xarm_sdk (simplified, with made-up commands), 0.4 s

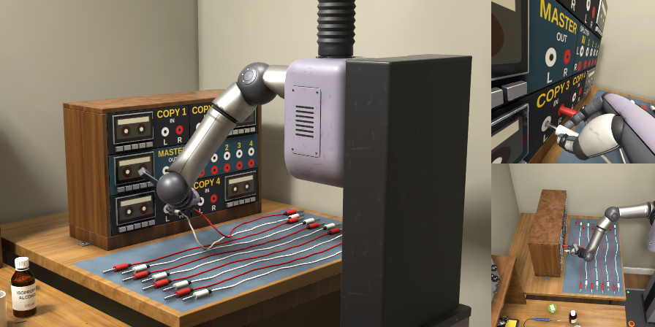R 604 -75 875, 71 -12 -70, 4 -98 21, 3, tips 13 28 104, 13 50 105, 5 38 53, -8 36 47. Base. Camera -802 1023 1334, 71 -68 -19, -69 -73 0
arm.set_servo_cartesian([604.4, -74.8, 874.9, 163.5, -43.3, 13.9])
arm.set_gripper_position(30)
arm.move_thumb(12.9, 28.2, 104.0)
arm.move_index(13.1, 49.7, 105.4)
arm.move_middle(5.3, 37.7, 52.7)
arm.move_ring(-8.5, 36.0, 47.1)
base.move(0.0, 0.0, 0.0)

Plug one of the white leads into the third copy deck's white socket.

arm.set_servo_cartesian([612.1, -75.0, 873.9, 163.6, -43.4, 13.9])
arm.set_gripper_position(0)
arm.move_thumb(15.3, 43.4, 98.9)
arm.move_index(16.2, 34.2, 99.1)
arm.move_ring(-8.5, 36.0, 47.0)
base.move(0.1, 0.0, 0.0)
